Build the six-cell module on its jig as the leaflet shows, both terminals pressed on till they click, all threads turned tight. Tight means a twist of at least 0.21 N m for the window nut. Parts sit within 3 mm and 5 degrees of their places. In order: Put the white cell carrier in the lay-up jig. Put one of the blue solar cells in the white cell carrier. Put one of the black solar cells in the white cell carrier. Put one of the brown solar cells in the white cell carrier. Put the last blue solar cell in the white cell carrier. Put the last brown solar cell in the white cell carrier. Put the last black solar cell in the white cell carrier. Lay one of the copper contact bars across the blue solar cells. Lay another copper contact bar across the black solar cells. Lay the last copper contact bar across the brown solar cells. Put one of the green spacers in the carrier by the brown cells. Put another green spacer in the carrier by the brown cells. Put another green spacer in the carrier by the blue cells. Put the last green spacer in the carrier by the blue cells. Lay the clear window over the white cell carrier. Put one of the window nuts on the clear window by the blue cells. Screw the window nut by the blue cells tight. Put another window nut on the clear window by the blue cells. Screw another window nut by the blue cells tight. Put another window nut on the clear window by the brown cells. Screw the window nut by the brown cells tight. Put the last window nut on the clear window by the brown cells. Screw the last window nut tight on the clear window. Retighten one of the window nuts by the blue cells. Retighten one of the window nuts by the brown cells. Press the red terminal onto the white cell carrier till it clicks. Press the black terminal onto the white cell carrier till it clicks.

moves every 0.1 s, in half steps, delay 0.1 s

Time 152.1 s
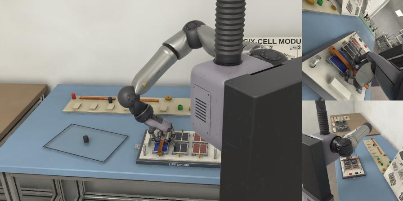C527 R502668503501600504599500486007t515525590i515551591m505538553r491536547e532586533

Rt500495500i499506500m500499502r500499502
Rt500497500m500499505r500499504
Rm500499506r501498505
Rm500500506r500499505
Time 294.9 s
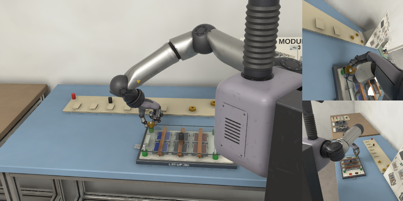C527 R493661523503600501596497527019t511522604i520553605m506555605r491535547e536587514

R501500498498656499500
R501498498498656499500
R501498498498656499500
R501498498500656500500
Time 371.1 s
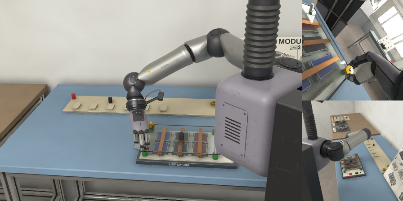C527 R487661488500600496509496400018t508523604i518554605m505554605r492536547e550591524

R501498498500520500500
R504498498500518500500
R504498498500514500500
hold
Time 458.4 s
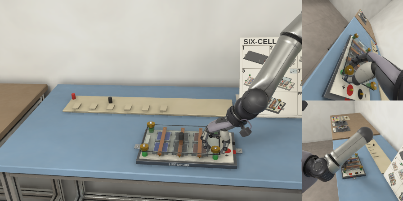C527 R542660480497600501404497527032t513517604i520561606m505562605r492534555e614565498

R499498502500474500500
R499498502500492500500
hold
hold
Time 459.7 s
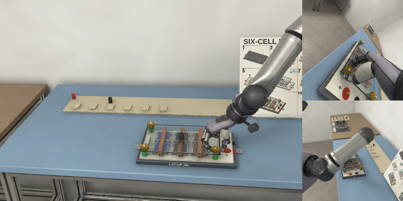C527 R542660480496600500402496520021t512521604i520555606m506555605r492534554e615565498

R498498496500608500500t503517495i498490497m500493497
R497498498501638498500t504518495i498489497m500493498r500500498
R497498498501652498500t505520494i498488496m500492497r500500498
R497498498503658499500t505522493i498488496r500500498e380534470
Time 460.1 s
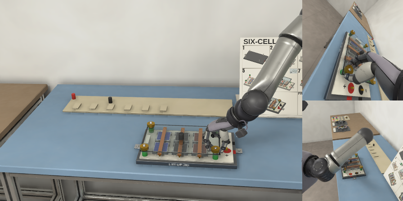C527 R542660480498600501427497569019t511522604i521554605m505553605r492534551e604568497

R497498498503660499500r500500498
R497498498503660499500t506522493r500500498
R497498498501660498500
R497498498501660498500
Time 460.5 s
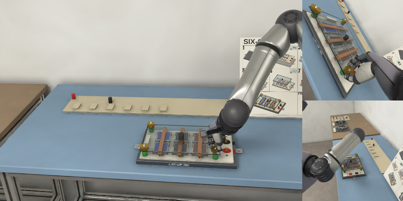C527 R542660480500600503504497600019t509522604i521553605m505553605r492534549e588575492

R497498498501662498500t508523493r500501499
R497500498501662498500e459540482
R496500499501662498500
R496498499502660501500
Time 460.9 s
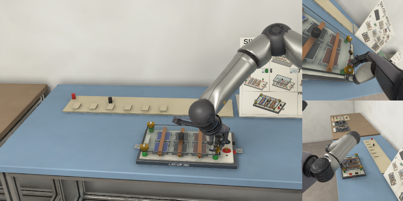C527 R542660480503600501585497553019t510522604i521554605m505553605r492535548e581582489

R497498501502660501500t508522492r500501499
R496498502500660500500
R498498503500662500500
R498500503500662500500
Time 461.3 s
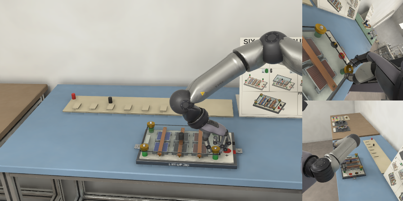C527 R542660480503600499598497482019t511523604i521555606m505554605r492536547e583587492

R501498503500662500500t507521493i497486496
R501498503500662500500
R501498503498662499500
R501498503498662499500
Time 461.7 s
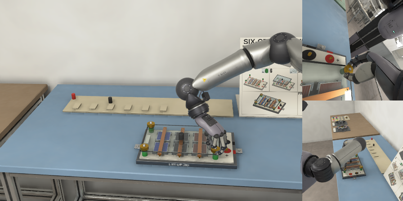C527 R541660480501600498551497414019t513523604i521555606m505553605r492536547e596588500

R503500502498664499500
R502498501500664500500
R503498499499656502500
R503498499498614503500
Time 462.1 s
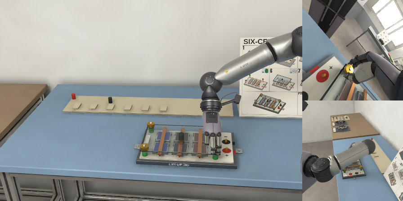C527 R541660480500600498467498406019t513523604i520555606m505553605r492536547e614584504

R502498497498568503500
hold
hold
R502498497500502500500
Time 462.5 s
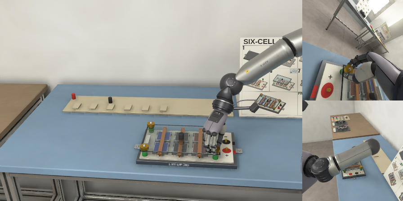C527 R541660480498600497433496426019t513523604i520555606m505553605r492536547e620581504

hold
hold
R502498497500492500500t504516495i498489496m500494498
R502498497500482500500t501506499i499496499m500498499
R501498498500458500500t500499500i500501500m500501500
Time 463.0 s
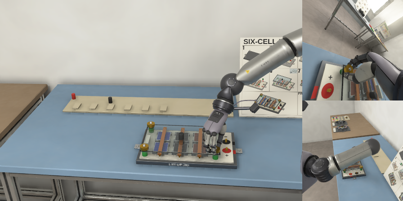C527 R541660480498600497434496425019t513523604i520555606m505554605r492536547e620581504

R501500498502434501500t500498500i500502500m500502500
R499500497502402501500t500497500i500503500m500503500
R499500497502376501500t500496500i500503500m500504500
R499498497500358500500t500496500i500505500m500505500r500499504
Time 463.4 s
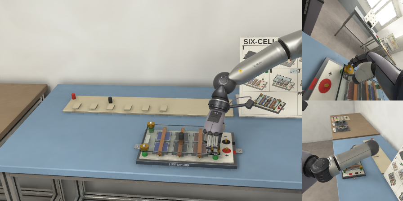C527 R542660480499600497466497406026t513520604i520559606m505558605r492536547e612586504

R497498498500350500500i500503499r500498505
R497498498498346499500m500502500r500498506
R498498496500346500500r500499504
R498498496501346498500i500499500r500500503
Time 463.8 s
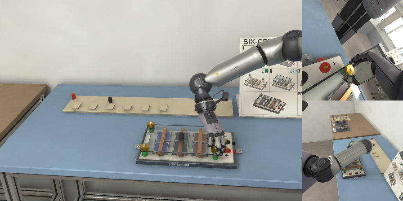C527 R542661480501600497543497410032t513517604i520562605m505562605r492534553e594589499

R498498496501346498500t499500500r500500502
R498498496501346498500
R498498499501346498500
R498498499503346499500
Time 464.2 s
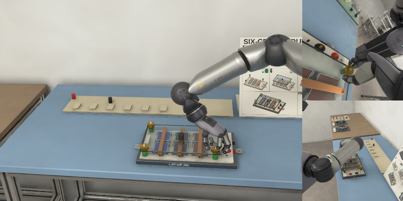C527 R542660480503600498596497471032t513517604i520561605m505562605r492534555e582588492

R499498497502346501500
R499498497500346500500
R501498498501346498500
R501498498501346498500
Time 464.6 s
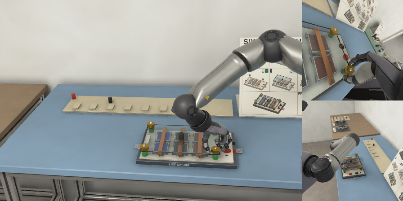C527 R541661480502600501586497551032t512517604i520561605m505562605r492534555e581581489

R501498498500346500500
R502498497500346500500
R502498497500346500500
R501498496500346500500
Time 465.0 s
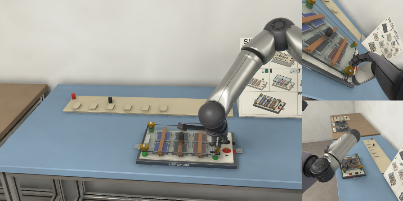C527 R541661480501600503520497598032t512517604i520561605m505562605r492534555e588573491

R501498496500348500500e599468537
R501498496500348500500
R502498497502346501500
R502498497502346501500
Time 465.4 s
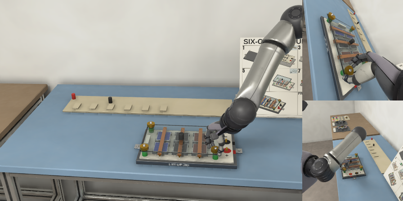C527 R541661480498600502434497575032t512517604i520561605m505562605r492534555e604568496

R502498497502354501500
R501496498500392500500
hold
R499498502499474502500
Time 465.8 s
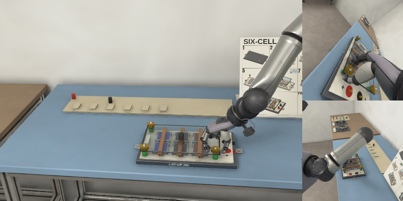C527 R542660480497600501402497522032t512517604i520561605m505562605r492534555e614564497

hold
hold
hold
Rt500504500i500496500m500496500
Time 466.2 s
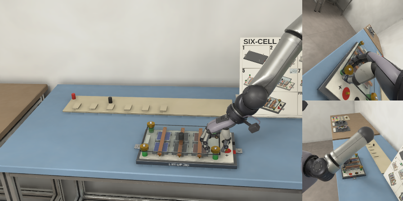C527 R542660480496600500401496515032t512517604i520561605m505562605r492534555e615565497

Rt500505500i500495500m500495500
Ri500495500m500495500
R499498497500502500500t500499500i500495500m500495500
R499498497500504500500t500499500i500495500m500495500
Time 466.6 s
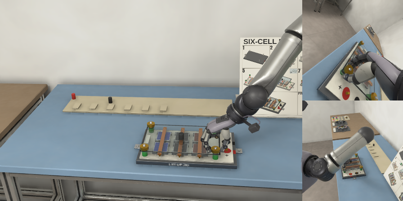C527 R542660480496600500401496516024t512520605i520556605m505556605r492534555e615565497

R499498497500506500500i499499500m500495500
R499500497501516498500t501506499i499497499m500498499
R499500497501530498500t502515497i499493498m500495497r500500498e494512505
R499500497500570500500t502520495i499490497m500492496
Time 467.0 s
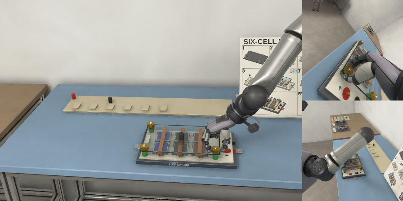C527 R542660480496600501402496520022t512520604i520555606m505554606r492534555e615565498

R499500497500608500500t502518495r500500497
R498500499500638500500t502519494i498490497m500490496
R498500499500652500500t503520494i498489497m500489496r500500498
R498498499503658499500t503522493m499489495r500500498
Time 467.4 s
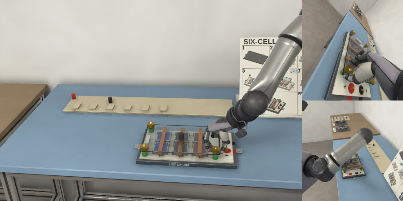C527 R542660480498600501428497569020t512521604i521553605m505554605r492534552e604569497

R501498498503660499500r500500498
R499498497501660498500m499490496r500500498
R499500497501660498500r500500498
R499500497501660498500
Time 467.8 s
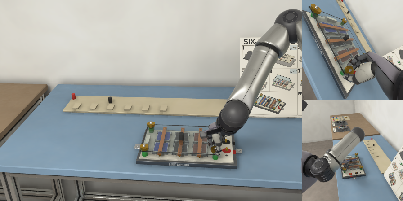C527 R542660480500600503505497600019t511521604i521552605m505553605r492534549e588574492

R499500497501660498500e451558486
R499500497501660498500t504522493r500501499e464550489
R499500497500658500500e474538492
R499498497500658500500
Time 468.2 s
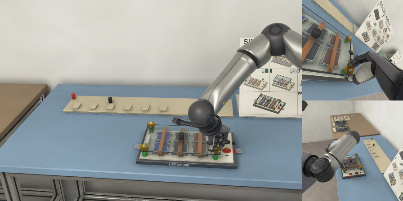C527 R542660480503600502579497561019t511521604i521552605m505554605r492534548e581582489

R499498497500658500500
R499500497500660500500m500489495r500501499
R498500499500660500500
R498500499500660500500
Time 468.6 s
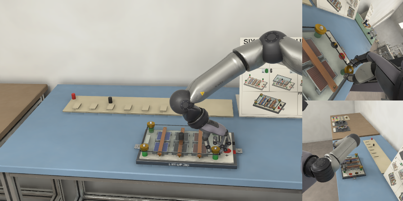C527 R542661480503600499598497481019t512522604i521552606m505554605r492535547e583587492

R498498499500660500500
R498500499498660499500e597510553
R498500499498660499500
R498500499498660499500
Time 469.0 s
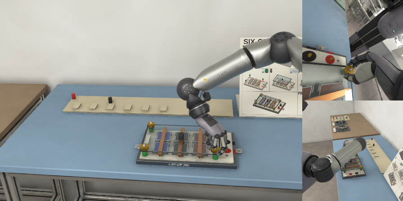C527 R542661480502600498549497413019t512522604i521553606m505554605r492536547e596588500

R499500502500660500500
R499500502500660500500
R500500500499652502500
R500498500498612503500t504521493i497489496
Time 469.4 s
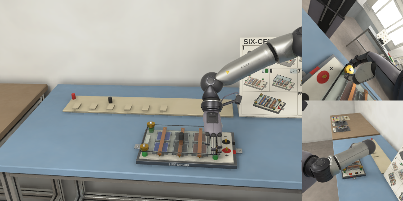C527 R542661480500600497466498406019t512522604i521553606m505554605r492536547e615584504

R500498500498566503500
hold
hold
hold
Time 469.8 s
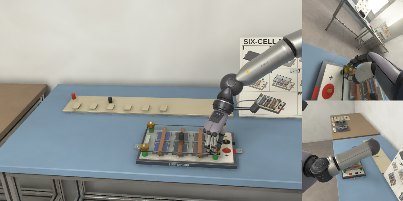C527 R542661480498600496433496426019t513522604i520554606m505554605r492536547e620581504

hold
R498500499502490501500t502516496i499491497m500491497
R498500499502480501500t501505499i499497499m500497499
R498500499502456501500t500499500i500501500m500501500
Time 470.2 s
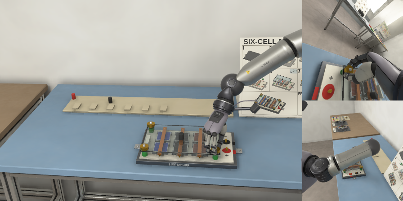C527 R542661480498600496435496424020t514522604i520554606m505554606r492536547e620582504

R500500500502432501500t499498500i500502500m500502500
R498500499502400501500t499497500i500503500m500503500
R498500499502374501500t499496500i500503500m500504500
R498500496500358500500t499495500i499506499m500505499r500499504
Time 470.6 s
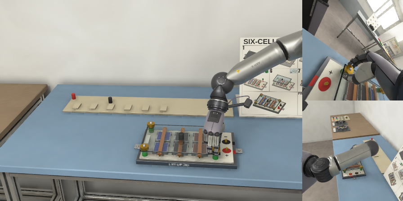C527 R542661480499600497474497403027t514519604i520559606m505558606r492536547e612586504

R498500496500350500500t499495500
R498500496500346500500t498496500i500502500m500502500r500500505
R498500496500344500500t498497500r500499505
R498498496501344498500i500499500
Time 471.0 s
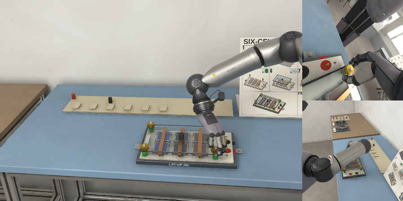C527 R542661480501600497552497415035t513515604i520562606m505562605r492535553e594590499

R498498496501346498500
R499498497501346498500r500500501
R499498497501346498500t499500500
R501498498501346498500t499501500
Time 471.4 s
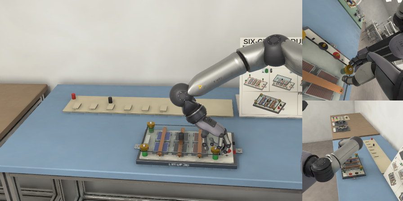C527 R542661480503600499598497481035t512514604i520562605m505562605r492534555e583588492

R499498497503346499500
R501498498503346499500t500502500
R502498497502346501500t501502500
R502498497500346500500t501503500
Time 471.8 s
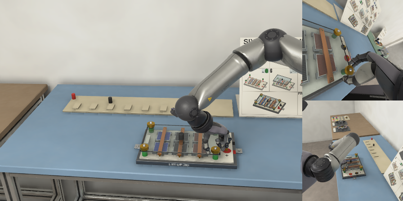C527 R541661480502600502580497560034t512516604i520562605m505562605r492534555e581581489

R502498497501346498500t501502500
R499498497501346498500
R499498497501346498500
R499498497500346500500
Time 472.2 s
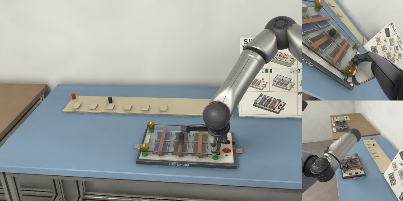C527 R541661480500600503510497599032t513517604i520562605m505562605r492534555e588573491

R502498497500346500500
R502498497500346500500e614472535
R502498497500346500500
R502498497500346500500
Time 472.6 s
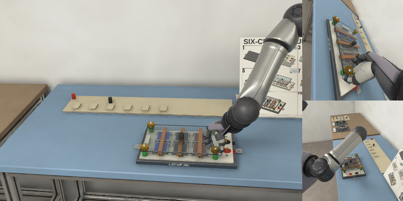C527 R541661480498600502426497567032t513517604i520562605m505562605r492534555e603568496

R502496497500354500500
R501496498501392503500
hold
R500498500
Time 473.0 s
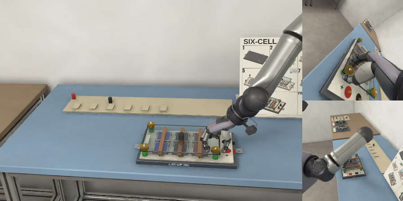C527 R542660480497600501402496519032t513517604i520562605m505562605r492534555e615565497

hold
R500498500500498500500
hold
R498498499
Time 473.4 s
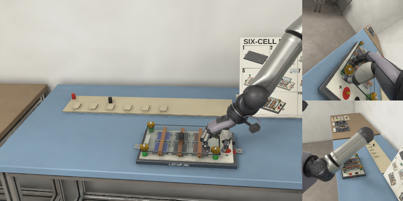C527 R542660480496600500401496515032t513517604i520562605m505562605r492534555e616564497

Rt500504500i500496500m500495500
Ri500495500
R498500499t500504500i500495500m500494500
Rt500504500i500495500m500494500
R498500499500502500500t500501500i500499500m500494500
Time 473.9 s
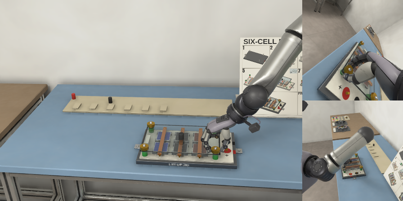C527 R542660480496600500401496515023t513521605i520557606m505556606r492534555e615564497

R499500497500504500500t500507498i500497499m500497498
R499500497500506500500t501515496i499493498m500494497r500500498
R499500497501516498500
R499500497500532500500m500494497r500500497
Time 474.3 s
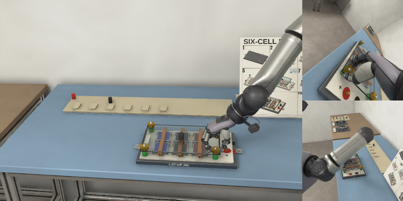C527 R542660480496600501402496519021t513522604i520556605m505555605r492534554e615565497

R498500496500570500500t501514496i499492498m500493497e469520506
R498500496500610500500r500500498
R498498496500640500500t503516496r500500498
R497498498501654498500t504518495i498491498m500493498r500500498
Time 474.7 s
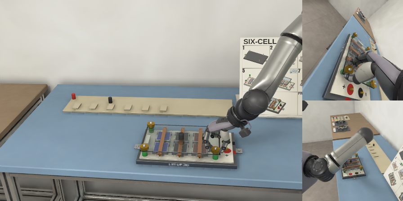C527 R542660480497600501421497561020t511523604i520555605m505554605r492534551e608567497

R495498497501660498500t505520494i498491497m500492497r500500498
R495500497503660499500t506521493i498491497r500500498e387542466
R495500497503662499500r500501498
R495500497503662499500
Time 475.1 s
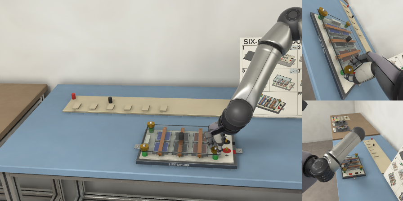C527 R542660480500600503494497600019t510522604i519554605m505553605r492534548e590573493

R495498497501662498500
R494498498500662500500t507521493r499501499
R496500499500662500500
R496500499500662500500e474538492
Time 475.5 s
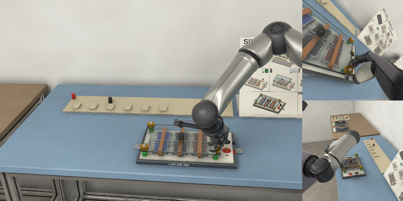C527 R542660480502600502572497569019t511523604i520555605m505554605r491536547e582581490

R496500502501662498500
R496498502501662498500
R496498502500662500500
R498498503500664500500i499489497m500491497
